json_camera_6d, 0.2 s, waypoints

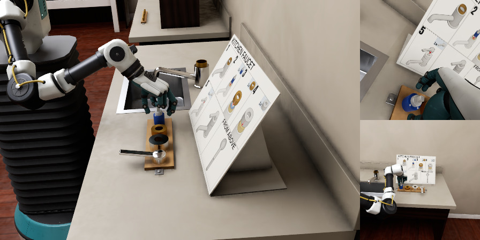R -68 -31 1152, 4 86 50, 99 3 -13, 53, tips 15 12 124, 24 79 125, 6 82 125, -10 40 66, -21 39 60. Base. Camera 608, -4 -86 -50
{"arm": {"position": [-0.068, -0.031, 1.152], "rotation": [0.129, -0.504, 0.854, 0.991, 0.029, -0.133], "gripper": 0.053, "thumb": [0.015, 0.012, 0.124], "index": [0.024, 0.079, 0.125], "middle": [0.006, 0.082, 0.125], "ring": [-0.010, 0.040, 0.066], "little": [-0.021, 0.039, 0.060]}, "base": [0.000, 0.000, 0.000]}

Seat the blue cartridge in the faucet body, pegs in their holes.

{"arm": {"position": [-0.068, -0.029, 1.153], "rotation": [0.130, -0.504, 0.854, 0.991, 0.029, -0.134], "gripper": 0.040, "thumb": [0.015, 0.018, 0.124], "index": [0.024, 0.074, 0.125], "middle": [0.006, 0.075, 0.125], "ring": [-0.010, 0.041, 0.066], "little": [-0.021, 0.039, 0.060]}, "base": [0.000, 0.000, 0.000]}
